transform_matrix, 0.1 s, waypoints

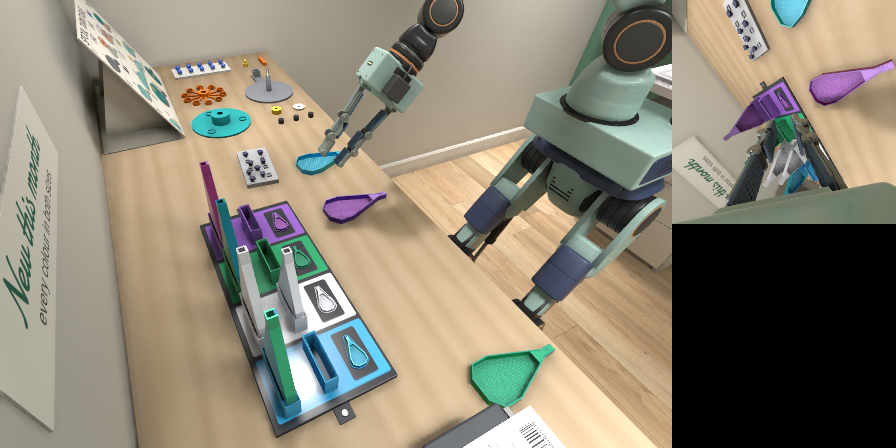R 576 -125 150, 66 1 -75, -72 28 -63, 28. Base. Camera 867 423 543, -35 -64 -68, -89 45 3
matrix: -0.204 -0.722 0.661 0.576 -0.961 0.277 0.005 -0.125 -0.187 -0.634 -0.750 0.150; gripper: 0.028
base: 0.000 0.000 0.000

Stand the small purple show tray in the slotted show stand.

matrix: -0.631 -0.546 0.552 0.521 -0.650 0.760 0.008 -0.124 -0.423 -0.354 -0.834 0.128
